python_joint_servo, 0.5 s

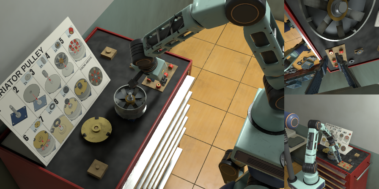R joints -27 25 -12 115 -26 52 -54, 443 -2 63, -1 -45 -90, 100 -4 0, 32. Torso joints 428. Base. Camera 89 809 1085, 29 -55 -78, -89 -46 0
arm.servo_j([-0.466, 0.435, -0.213, 2.004, -0.453, 0.904, -0.948])
arm.gripper.move(0.032)
torso.move(0.428)
base.move(0.000, 0.000, 0.000)

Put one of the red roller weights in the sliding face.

arm.servo_j([-0.590, 0.516, -0.271, 1.968, -0.519, 0.971, -0.837])
